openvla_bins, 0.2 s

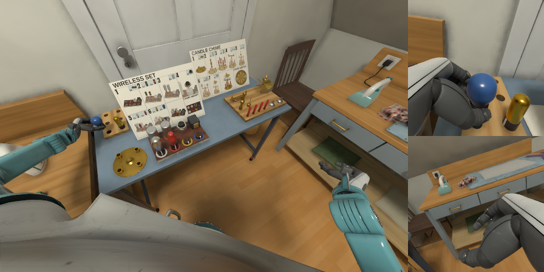R 442 100 485, 3 -34 94, 100 3 -2, 25, tips 15 19 124, 15 75 126, 6 44 74. L -529 -57 710, 51 -8 86, 71 60 -37, 24, tips 16 -26 124, 21 -65 125, 4 -66 125. Base. Camera 626, 0 -60 -80

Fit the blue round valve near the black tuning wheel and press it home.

128 128 128 128 128 128 68 128 128 128 128 128 128 128 128 128 136 127 105 128 112 108 25 128 128 128 128 128 128 128 128 128 128 128 128
